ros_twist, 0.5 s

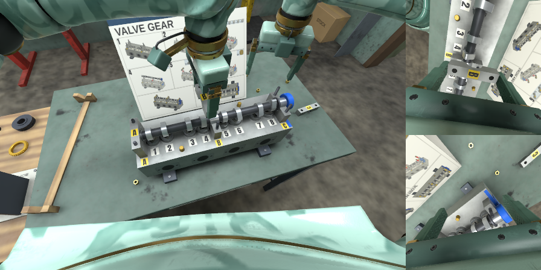R 522 -219 195, -1 1 -100, -25 -97 -1, 108. L 410 -24 226, 1 0 -100, 97 26 1, 89. Base. Head -3 61. Camera 146 -5 519, 49 -3 -87, -6 -100 0

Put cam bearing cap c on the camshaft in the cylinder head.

right_twist: {linear: {x: 0.007, y: -0.226, z: -0.078}, angular: {x: -0.02, y: -0.01, z: 0.61}}
right_gripper: {position: 0.108}
left_twist: {linear: {x: -0.017, y: -0.037, z: -0.031}, angular: {x: -0.01, y: 0.00, z: -0.07}}
left_gripper: {position: 0.079}
cmd_vel: {linear: {x: 0.000, y: 0.000}, angular: {z: 0.000}}
head: {pan: 0.00, tilt: 0.00}
